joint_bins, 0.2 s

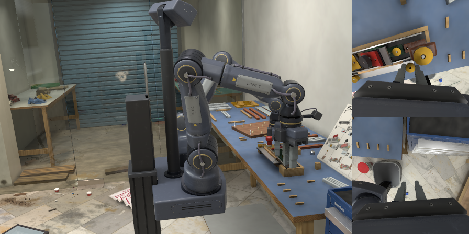R joints 12 -8 -11 107 -21 74 -27, 302 -400 1089, 0 0 -100, 16 -99 0, 23. L joints -28 39 -4 97 -19 54 16, 452 46 954, 0 0 -100, -36 -93 0, 24. Torso joints 531. Base. Camera -147 -1337 1499, 10 97 -24, 99 -12 -6

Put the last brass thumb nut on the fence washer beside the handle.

128 128 128 128 128 128 128 53 128 128 128 130 128 125 128 2 128 128 128 128
